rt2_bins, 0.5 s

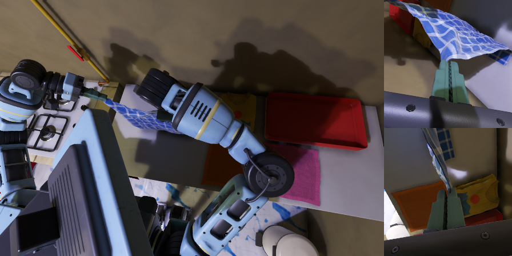R 491 -165 361, 22 -1 -98, 98 0 22, 2. L 512 122 365, 10 -71 -69, -11 69 -72, 2. Base. Camera 242 -317 898, 33 16 -93, 16 -98 -11

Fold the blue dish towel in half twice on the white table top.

0 98 128 100 128 140 128 248 98 128 100 128 128 128 248 128 128 128
